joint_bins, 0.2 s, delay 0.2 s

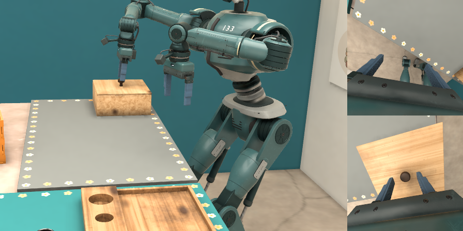R joints 118 63 -118 123 -86 80 -103, 395 -266 930, 10 -3 -99, -34 -94 -1, 59. L joints 98 52 -87 106 -83 97 -125, 443 226 973, 0 -1 -100, -1 -100 1, 110. Torso joints 336. Base. Camera 1330 1578 1412, -52 -80 -30, -85 53 4

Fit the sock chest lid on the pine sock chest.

142 127 135 124 144 141 125 254 128 128 128 128 128 128 128 254 128 128 128 128
